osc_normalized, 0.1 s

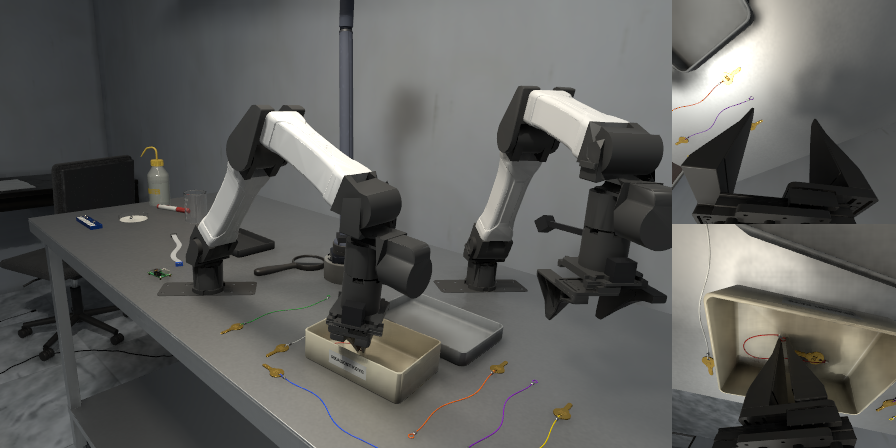R 338 -14 21, -4 -4 -100, 39 92 -5, 7. L 396 297 104, 1 2 -100, 6 100 2, 75. Camera 992 -133 407, -96 10 -27, 10 99 3

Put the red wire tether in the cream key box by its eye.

[-0.001, -0.001, -0.003, 0.000, 0.000, 0.000, 0.42, 0.000, 0.000, 0.000, 0.000, 0.000, 0.000, -1.00]
